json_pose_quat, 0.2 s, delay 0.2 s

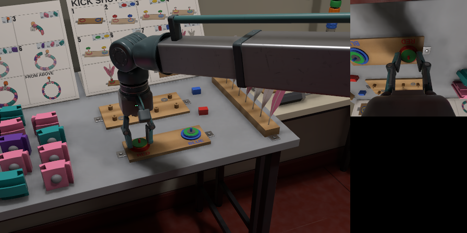R 690 444 33, 0 0 -100, 0 100 0, 38. Base. Camera -84 603 585, 81 -26 -53, -33 -94 -3
{"arm": {"position": [0.690, 0.444, 0.033], "rotation": [0.000, -0.001, 1.000, 0.000], "gripper": 0.038}, "base": [0.000, 0.000, 0.000]}

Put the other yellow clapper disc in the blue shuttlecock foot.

{"arm": {"position": [0.691, 0.444, 0.039], "gripper": 0.052}}
